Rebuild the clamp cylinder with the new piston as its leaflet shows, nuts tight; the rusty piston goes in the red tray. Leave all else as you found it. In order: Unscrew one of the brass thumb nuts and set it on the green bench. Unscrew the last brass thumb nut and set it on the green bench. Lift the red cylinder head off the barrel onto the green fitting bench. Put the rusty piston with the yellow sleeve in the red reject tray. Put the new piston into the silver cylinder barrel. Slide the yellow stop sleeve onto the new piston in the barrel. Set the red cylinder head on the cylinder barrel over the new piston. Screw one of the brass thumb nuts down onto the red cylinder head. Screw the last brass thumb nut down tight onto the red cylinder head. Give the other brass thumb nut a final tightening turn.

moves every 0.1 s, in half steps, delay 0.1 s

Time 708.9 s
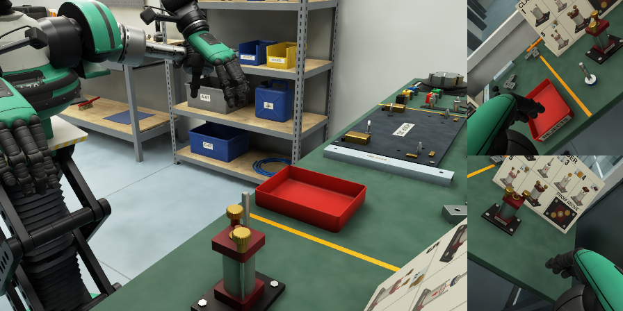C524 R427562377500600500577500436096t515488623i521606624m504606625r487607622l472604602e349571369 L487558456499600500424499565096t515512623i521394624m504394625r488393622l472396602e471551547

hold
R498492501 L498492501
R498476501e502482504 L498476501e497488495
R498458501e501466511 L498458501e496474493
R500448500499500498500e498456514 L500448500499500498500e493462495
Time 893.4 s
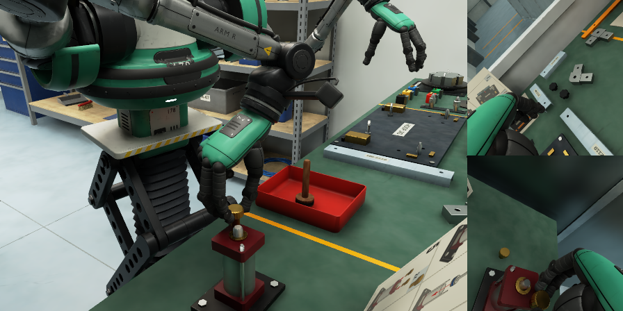C524 R500576372500600500419500442018t514529624i524562625m506561626r490543556l478541551e447496364 L590547485500600500433500574096t515512623i521394624m504394625r488393622l472396602e539559549

R501498502500490500500t500499500i500500499m499500500
R501496502500480500500t500499500i500501500m500501500
R500494500500464500500t500498500i500501500m500502500
R500494500500430500500t500497500i500502500m500502500e469476496
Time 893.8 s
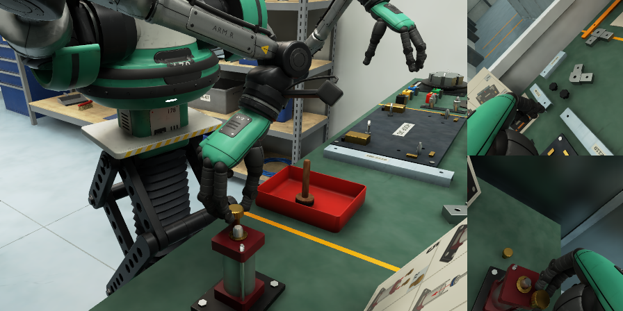C524 R500575372500600500425500434021t514527624i524564625m506563626r490543556l478541551e446496364 L590547485500600500433500574096t515512623i521394624m504394625r488393622l472396602e539559549

R500496500500396500500t500495500i500505500m500506500r500500501l500500501
R498496501500378500500t500497500m500506499r500498503l500500503
R497498499499374498500r500499503l500499503e406484482
R497500499499372498500t501500500i499502500r500498506l501498505
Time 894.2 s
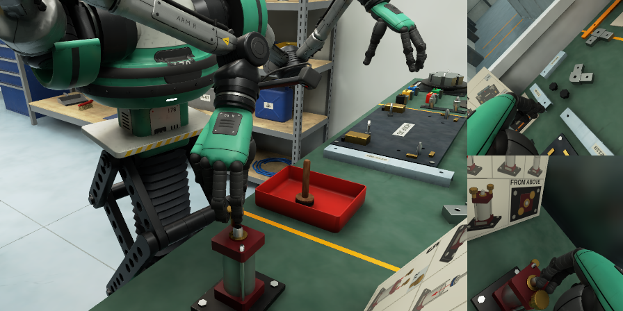C524 R500575372499600500486500401031t514523624i524568625m506569625r490542558l478541553e437492362 L590547485500600500433500574096t515512623i521394624m504394625r488393622l472396602e539559549

R498500501499372498500l500499503e367528475
R498498501499374498500r500500504l500500503
R497498499499376498500r500500502
R499498498499388498500r500500502l501500502
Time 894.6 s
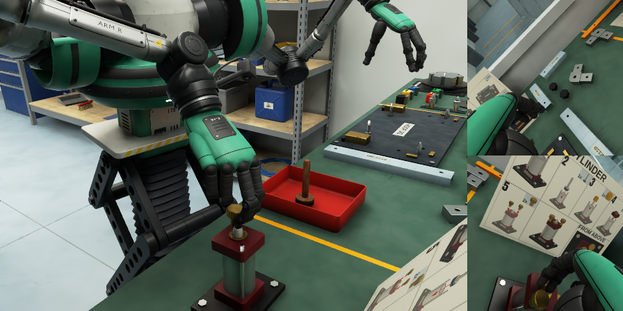C524 R500575372499600500567501426032t515523624i523570625m506570625r490541564l478540557e413495358 L590547485500600500433500574096t515512623i521394624m504394625r488393622l472396602e539559549

R499500498501404497500e427520510
R501500497501414497500r500500501
R501498497501418497500l500499501e469514504
R501498497501422497500e482540496
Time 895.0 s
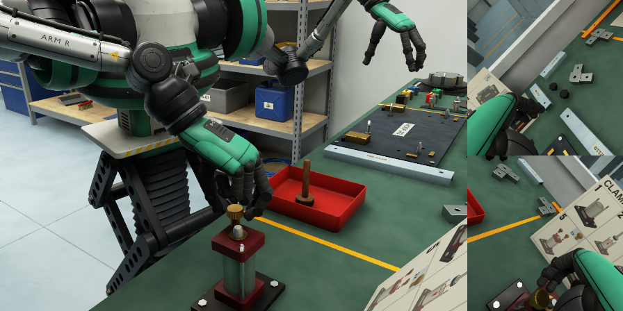C524 R500575372499600499599501485032t515523624i523570625m506570625r490541565l479540559e397500359 L590547485500600500433500574096t515512623i521394624m504394625r488393622l472396602e539559549

R500498496502426499500e495554489
R498500496500422500500e508566485
R499500498500412500500e523564484 Le500500500
R499502498502404499500
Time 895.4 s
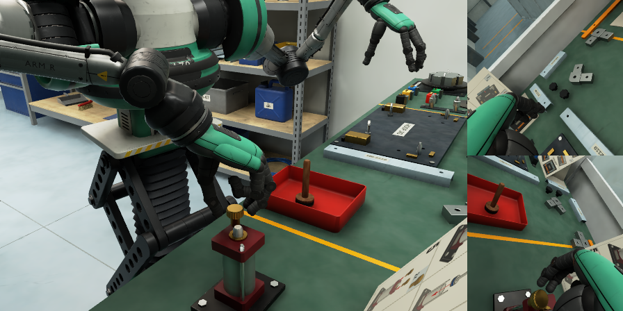C524 R500575372500600499592501538032t515523624i523570625m506570625r490540566l478539560e396509357 L589547485500600500433500574096t515512623i521394624m504394625r488393622l472396602e539559549

R502502499502394499500
R502500499500382500500
R501500502500374500500e610512488
R501502502501370502500
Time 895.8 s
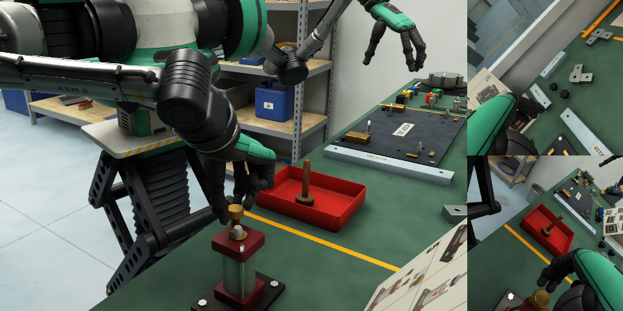C524 R500575372501600500540500591032t515523624i523570625m506570625r490540566l478539560e408516354 L590547485500600500433500574096t515512623i521394624m504394625r488393622l472396602e539559549

R501504502499370503500e617496506
R500504500498374501500e614486514
R500502500498412501500
R500504500499458503500
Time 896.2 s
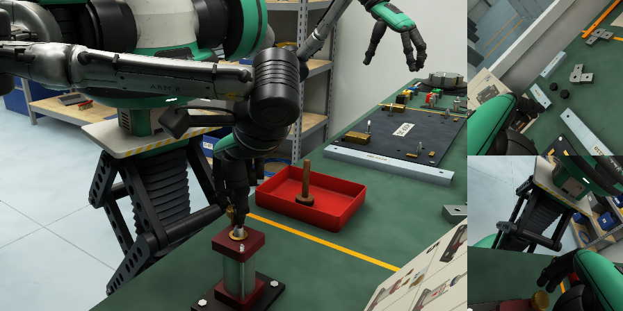C524 R500575372502600501456500590031t516524624i523570625m506570625r490540566l478539560e430516354 L590547485500600500433500574096t515512623i521394624m504394625r488393622l472396602e539559549

hold
Rt499500500
hold
hold
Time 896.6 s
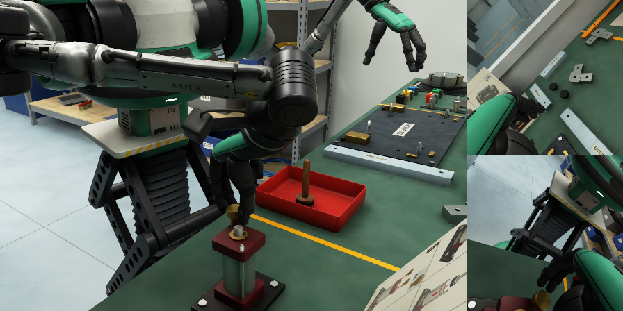C524 R500576372500600501448499586031t515524624i523570625m506570625r490540566l478539560e435516355 L590547485500600500433500574096t515512623i521394624m504394625r488393622l472396602e539559549

R500498500498502501500t500501500i500498500m500499500
Rt500504500i500495500m500496500
hold
R500500500500502500500t500503500i500495500m500496500
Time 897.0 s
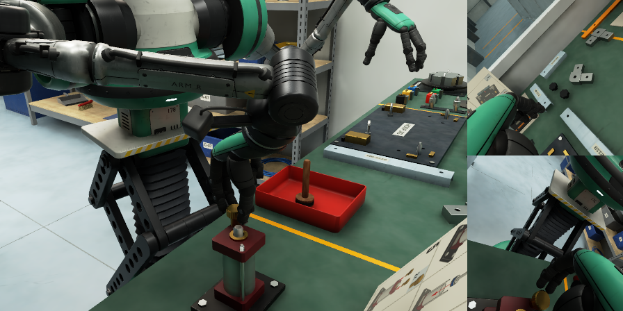C524 R500575372500600500449500586026t515526624i523567625m506568625r490540566l478539560e435516355 L590547485500600500433500574096t515512623i521394624m504394625r488393622l472396602e539559549

Rt500503500i500495500m501496500
R500500500500506500500t500503500i500495500m501496500
R498500501500516500500t500499500i500499500m500496500
R498500501499530498500t500501500i500498499m500499500
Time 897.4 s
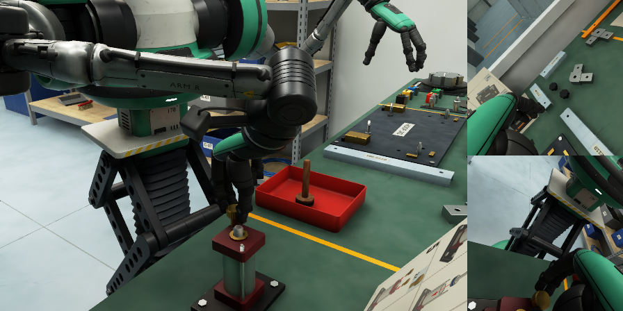C524 R500575372500600500452500588020t515528624i524562626m507564625r490540566l478539560e434516355 L590547485500600500433500574096t515512623i521394624m504394625r488393622l472396602e539559549

R499500498499562498500t501506499i500497499m500498499r500500499l501500499e446496491
R499500498500594500500t502512497i499495498m500497498r500500497l501500497
R499498498502614499500t502512497i499494498m499496498
R499500498502618499500t502510497m499495498r500500497l501501497e390494499
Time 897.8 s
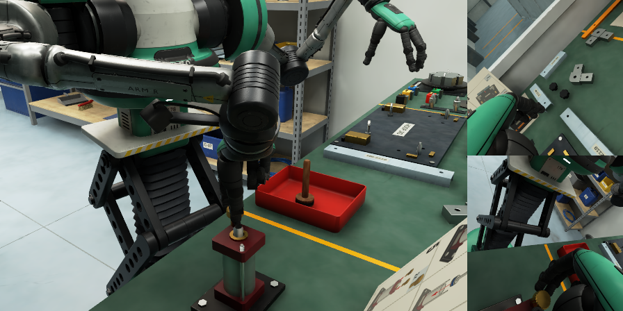C524 R500576372500600499498501600018t514529624i524562625m507564625r490540564l479539558e425516353 L590547485500600500433500574096t515512623i521394624m504394625r488393622l472396602e539559549

R499498498502618499500r500500497
R499498498502616499500t502509498l501501498
R499498498501610497500r500500497l500500498
R499498498499602498500e434482515
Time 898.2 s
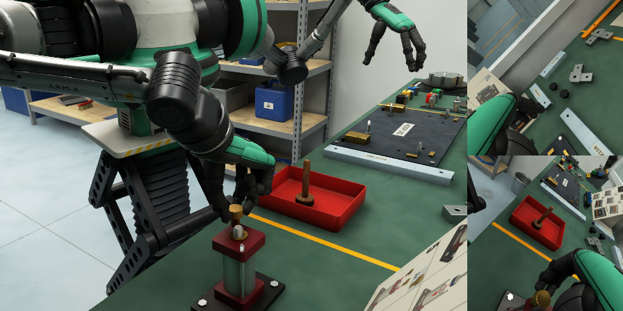C524 R500576372499600500571500571018t515530624i524562625m506564625r490540561l479540555e405515354 L590547485500600500433500574096t515512623i521394624m504394625r488393622l472396602e539559549

R499498498499594498500r500501497l500500498
R499498498500588500500
R499500498500584500500
R499500498500586500500t501508498i498493498r500501498l500501499
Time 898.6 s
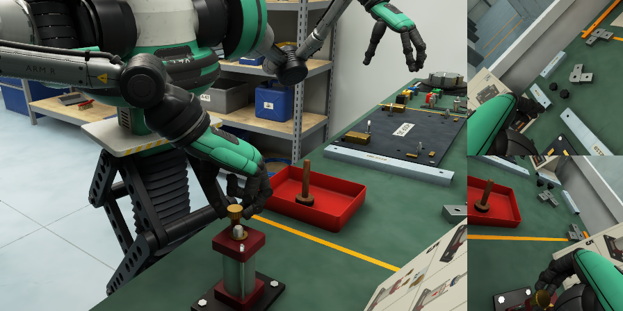C524 R500576372499600500599501514018t515530624i524562625m506564625r490541558l479540552e394512357 L590547485500600500433500574096t515512623i521394624m504394625r488393622l472396602e539559549

R499500498500588500500
R499500498498592501500
R499500498498602501500r500501499l500501499e564482486
R499500498498614501500
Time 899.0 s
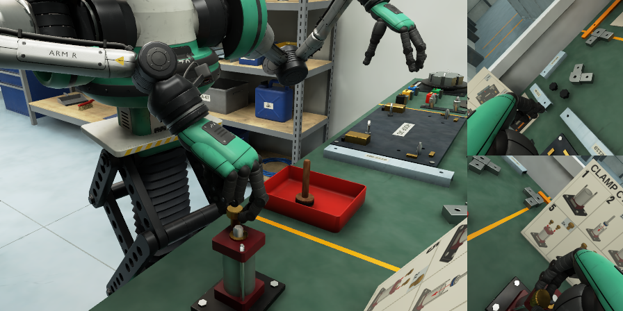C524 R500576372499600500589501454018t515530624i524563625m506564625r490542556l478541551e396511357 L590547485500600500433500574096t515512623i521394624m504394625r488393622l472396602e539559549

R499500498500618500500
R499498498500618500500
R499500498500618500500e624494503
R497500499499618503500e619488514
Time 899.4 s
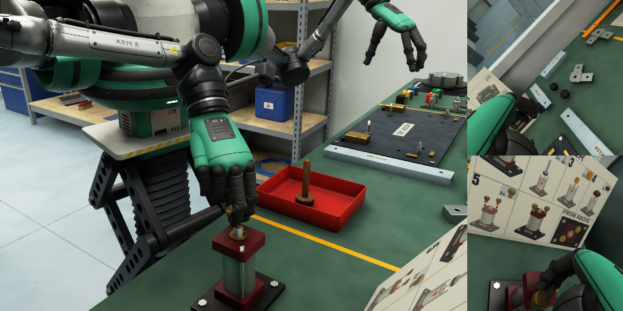C524 R500576372501600500528500404018t516529624i523562625m506563625r490543556l478542551e417508354 L590547485500600500433500574096t515512623i521394624m504394625r488393622l472396602e540560549

R498500501499618503500e609466526
R498502501502618504500e598442540
R498498501501618502500e581432547
R496500502501606502500e564448544
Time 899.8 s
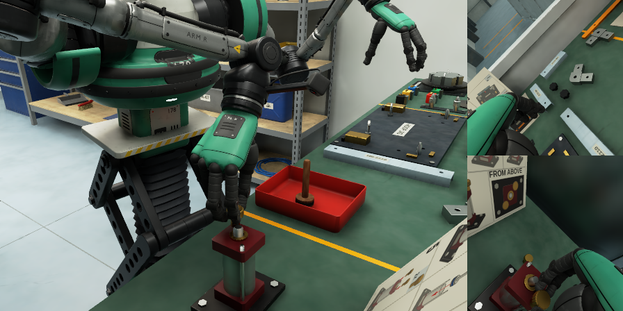C524 R500576371500600501448500414018t515529624i523562625m506562625r490543556l478542551e439502359 L590547485500600500433500574096t515512623i521394624m504394625r488393622l472396602e539559549

R497498504500568500500
Rt500510498
hold
hold
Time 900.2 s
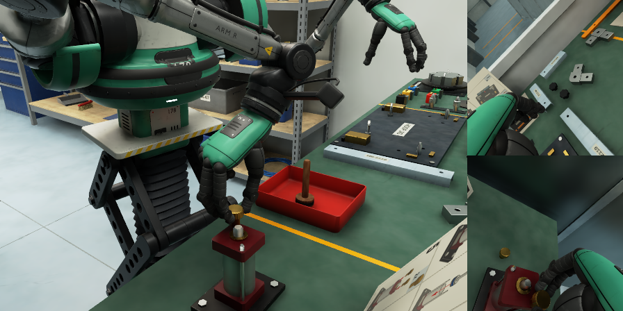C524 R500576371500600500419500442018t515529624i523562625m506562625r490543556l478542551e447495364 L590547485500600500433500574096t515512623i521394624m504394625r488393622l472396602e539559549

R499500503m501497499
R499498503t500505499i500497500m500498500
Rt500499500i500499500m499500500
R498498501i500501500m499501500
R498496501t500498500i499501499m500501499
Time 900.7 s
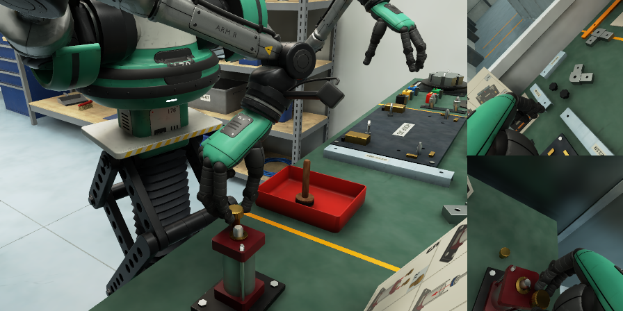C524 R500576372500600500419500442019t515529624i524563626m506563625r490543556l478542551e447495364 L590547485500600500433500574096t515512623i521394624m504394625r488393622l472396602e539559549

R498490501t500498500i499502500m500502500
R498482501500498500500t500497500i500503500m500504500
R499464498500492500500t500496500i500506500m500505500r500498503l500499501e491470509
R500450496500478500500m501504500r500498506l501498505e485446519
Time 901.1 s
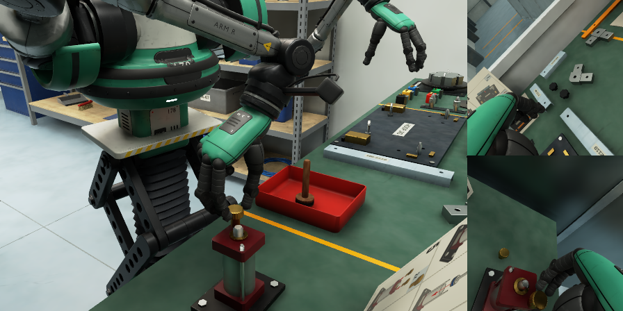C524 R500574372500600500419500441024t515526625i523565626m505566625r490543556l478542551e446494364 L590547485500600500433500574096t515512623i521394624m504394625r488393622l472396602e539559549

R497452490500452500500r500499505l500498504e466446513
R494466483500426500500r500500503l500500504e445464498
R490482476500404500500r500500502l501499504e423490480
R491494473499392498500m500501500r500500502l501499504e403502472
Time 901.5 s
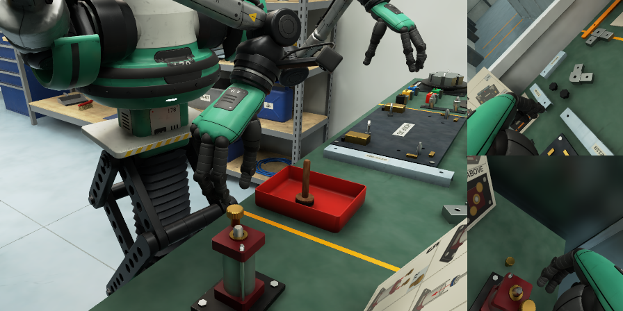C524 R499565370500600500440500420032t515523625i523570625m506570625r490541561l478540555e440485366 L590547485500600500433500574096t515512623i521394624m504394625r488393622l472396602e539559549

R490500471499388498500r500500502e388512473
R490498471499386498500r500500502e376520479
R489500474499386498500r500500502e361552478
R491498473499386498500r500500502e357580482
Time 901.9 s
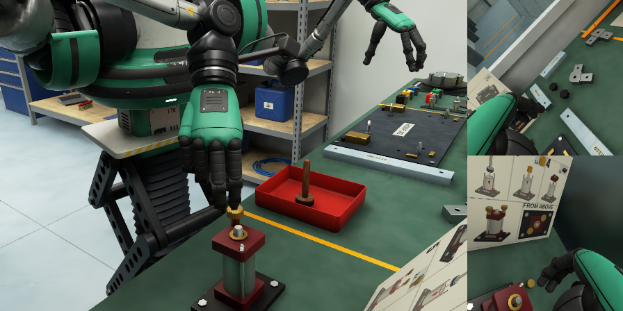C524 R498565364499600501513501401032t515523625i523570625m506570625r490541564l479539559e419487361 L590547485500600500433500574096t515512623i521394624m504394625r488393622l472396602e539559549

R490502471499390498500
R489504470499394498500
R487512464499404498500
R486522458501416497500
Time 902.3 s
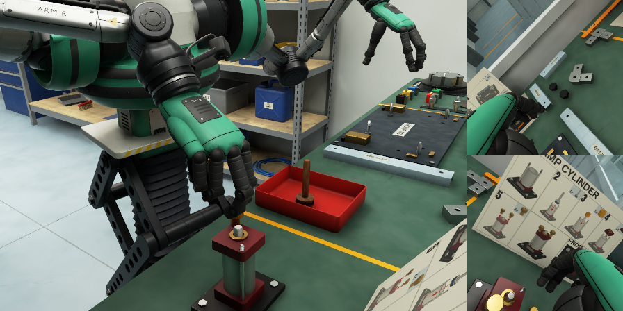C524 R496565359498600500578501438032t515523625i523570625m506571625r490541566l479539559e394501360 L589547485500600500433500574096t515512623i521394624m504394625r488393622l472396602e539559549

R486530453501422497500
R486546445501426497500e487544497
R482564437499430498500e504550489
R480584443499442498500e516548487 Le501502497
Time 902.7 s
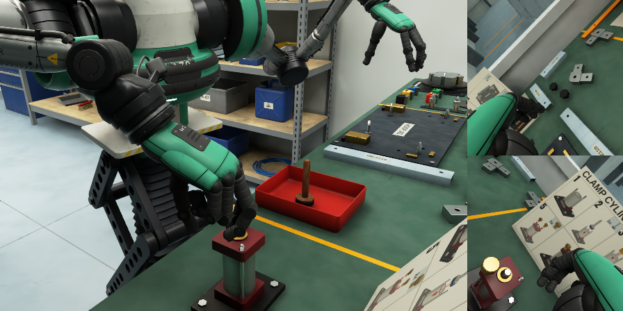C524 R493571350499600500599501490032t515523625i523570625m506571625r490541566l479539559e386510361 L590547485500600500433500574096t515512623i521394624m504394625r488393622l472396602e539559549

R487596460499460498500
R494596479499478498500
R496582493
R498556501
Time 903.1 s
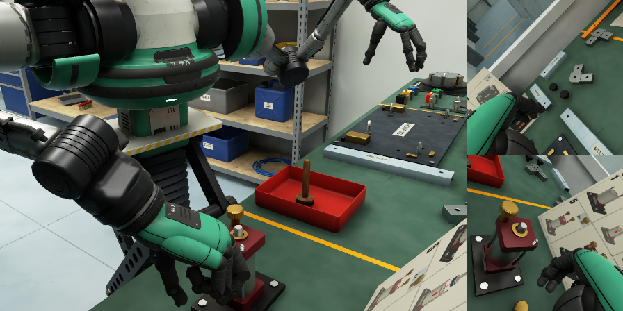C524 R490589342500600500598500520032t515523625i523570625m506571625r490541566l479539559e390518358 L590547485500600500433500574096t515512623i521394624m504394625r488393622l472396602e539560549

R498528501
R500510500
hold
hold
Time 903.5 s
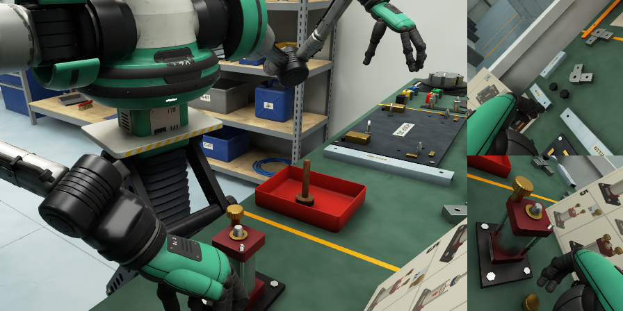C524 R490597342501600500598500521032t515523625i523570625m506571625r490541566l479539559e391520358 L590547485500600500433500574096t515512623i521394624m504394625r488393622l472396602e539560549

hold
R503506501t500501500m500499500
R504514500501500502500
R506526499
R506532499
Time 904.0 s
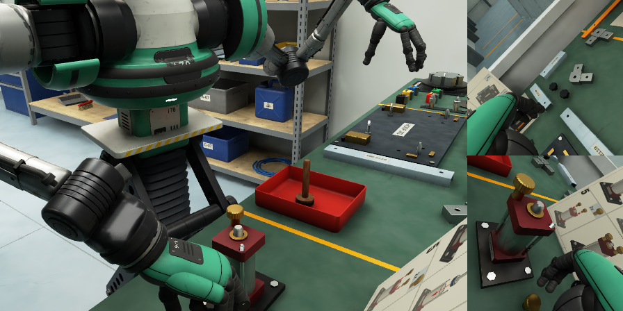C524 R491598342500600500598500521031t515523625i523570625m506570625r490541566l479539559e392521357 L590547485500600500433500574096t515512623i521394624m504394625r488393622l472396602e539560549

R503530501
R500520500
hold
R500502500
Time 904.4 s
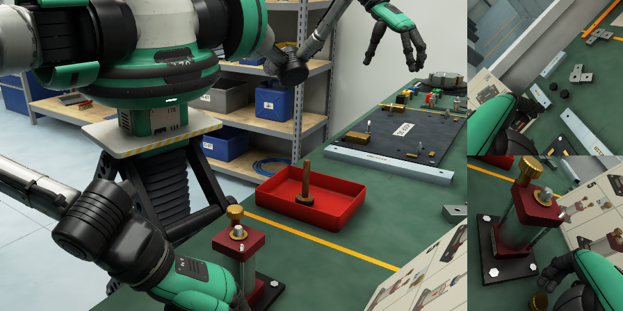C524 R492604342500600500598500521031t515524625i523570625m506570625r490541566l479539559e395523357 L590547485500600500433500574096t515512623i521394624m504394625r488393622l472396602e539560549

hold
hold
Rt500505500i500495500m500496500
hold
Rt500505500i500495500m500496500
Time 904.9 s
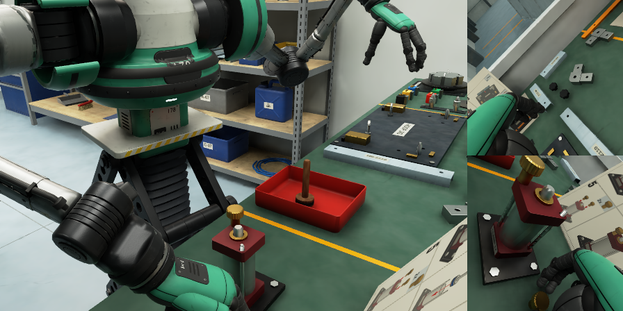C524 R492604342500600500598500521026t515526625i523568626m506567625r490541566l479539559e395523357 L590547485500600500433500574096t515512623i521394624m504394625r488393622l472396602e539560549

Rt500505500i500495500m500496500
Rt500505500i500495500m500496500
Rt500499500i500497500m500501500
Rt500506498i500498499m500499499
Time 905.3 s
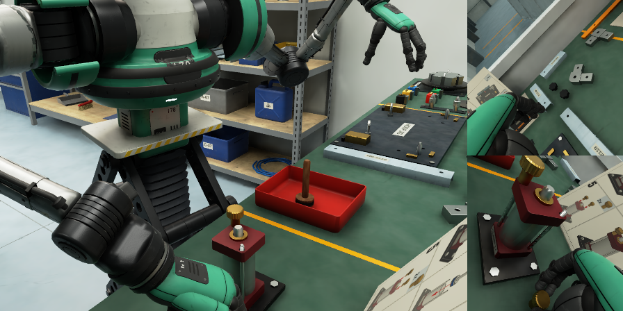C524 R492604342500600500598500521020t515529625i524563626m506564625r490541566l479539559e395523357 L590547485500600500433500574096t515512623i521394624m504394625r488393622l472396602e539560549

Rt501511497i500497499m500497499r500500498l500501498
Rt501510497r500500497l501500497
Ri499495499m500496499l501500497
R500496500t501508498r500500497l501500498
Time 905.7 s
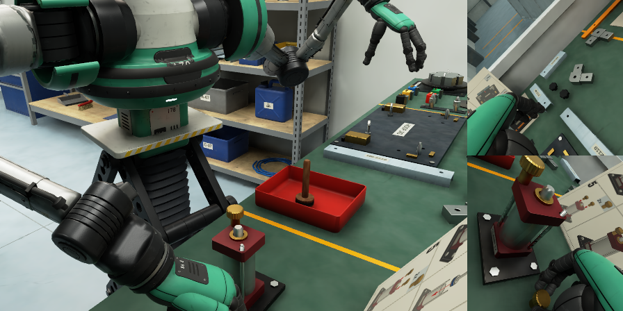C524 R492604342500600500598500521018t515530624i524563626m506565625r491541563l479539557e395523357 L590547485500600500433500574096t515512623i521394624m504394625r488393622l472396602e539560549

R500492500r500500497l500500498
R500476500l500500498
R500452500500498500500r499500497l500500498e490480503
R503426505500486500500e496474502
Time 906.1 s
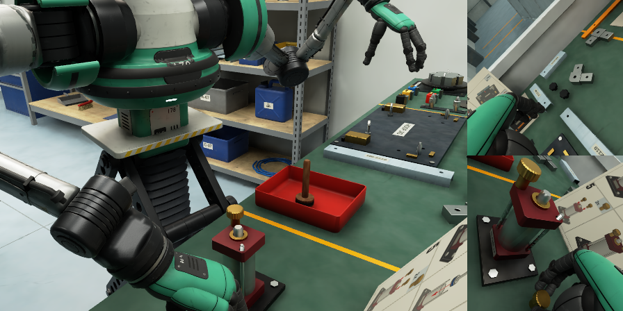C524 R492601342500600500598500521018t515530624i524563626m506564625r491540560l479539554e394522357 L590547485500600500433500574096t515512623i521394624m504394625r488393622l472396602e539560549

R508404512500464500500t501509498i499495498r500501497l500501498
R513390518500438500500t501510497m500495498r500501498
R517388525500412500500t501511497i499494498
R521392530500396500500t501512497r500501499l500501499e584472480
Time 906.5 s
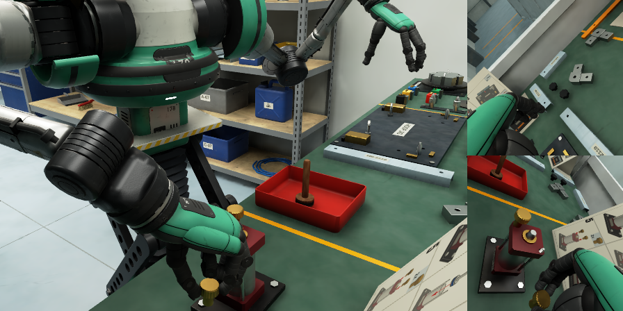C524 R493582344500600499587500549018t515530624i524563625m507564625r490541557l479540552e395518357 L589547485500600500433500574096t515512623i521394624m504394625r488393622l472396602e539559549

R522402531500388500500
R521424528501386502500r500501499l500501499
R518448527501384502500m499495498r499501499e617484497
R515476526501386502500e614488505
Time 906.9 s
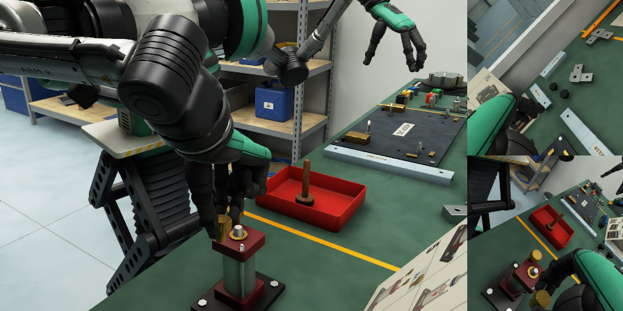C524 R497564349501600499529501596018t515530624i524563625m507564625r490542556l478541551e412513354 L590547485500600500433500574096t515512623i521394624m504394625r488393622l472396602e539560549

R513492522501386502500e609494513
R515498521501386502500e601496519
R515500521501386502500e592488523
R515506521498390501500e573472526
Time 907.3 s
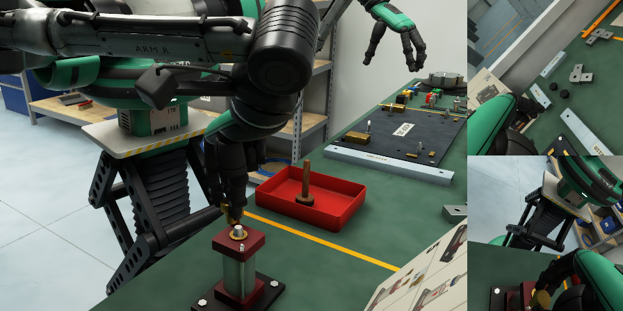C524 R500562354501600500453500588018t515530624i524563625m506564625r490542556l478542551e433511355 L590547485500600500433500574096t515512623i521394624m504394625r488393622l472396602e539560549

R512514519498400501500e558466527
R509520513498422501500e539474521
R504526509499450503500e524490513
R502526504500476500500
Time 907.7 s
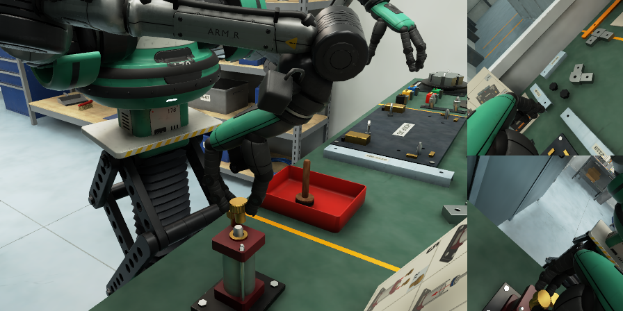C524 R502565357501600500410500544018t515530624i524563625m506564625r490542556l478542551e445506360 L590547485500600500433500574096t515512623i521394624m504394625r488393622l472396602e539560549

R501518502500490500500
R500508500500498500500
hold
hold
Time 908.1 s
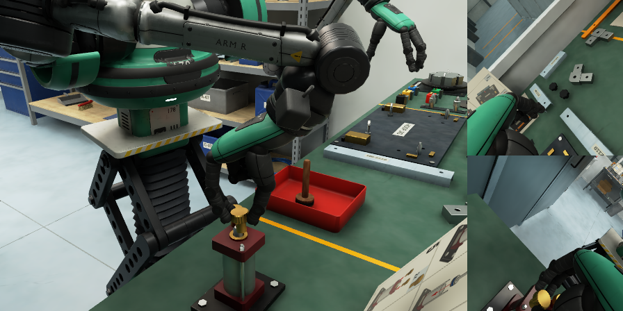C524 R502568357500600500407500537018t515530624i524563625m506564625r490542556l478542551e447506360 L590547485500600500433500574096t515512623i521394624m504394625r488393622l472396602e539560549

hold
R500502500501500502500
R501506497502500504500
R503510496505500506500
R504512498505500506500e520502508
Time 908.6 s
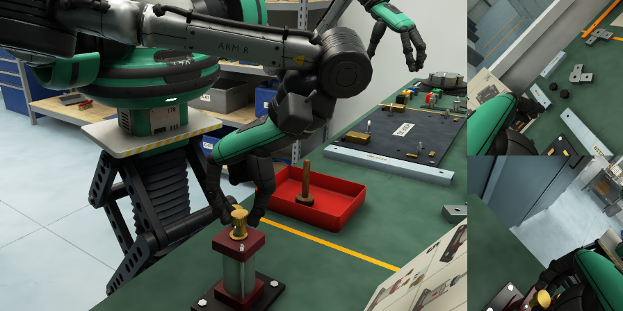C524 R502569357498600501407498537018t515530624i524563625m506564625r490542556l478542551e447507361 L590547485500600500433500574096t515512623i521394624m504394625r488393622l472396602e539560549

R502512499504500507500e523496511
R503510496504500507500e522492513
R501508497504500507500e517496512
R502510499503500505500e516500510
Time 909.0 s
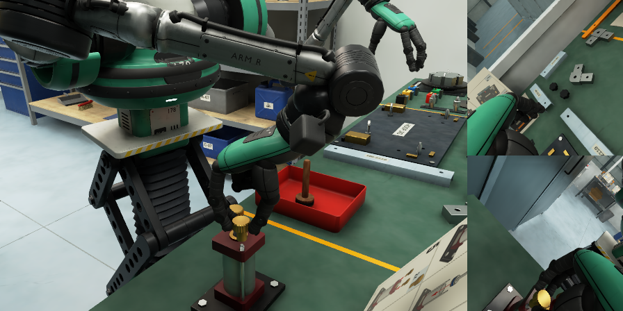C524 R503571357493600505408492537018t515530624i524563625m506564625r490542556l478542551e452507363 L590547485500600500433500574096t515512623i521394624m504394625r488393622l472396602e539560549

R500512500
R501510502
R497512504
R497510504
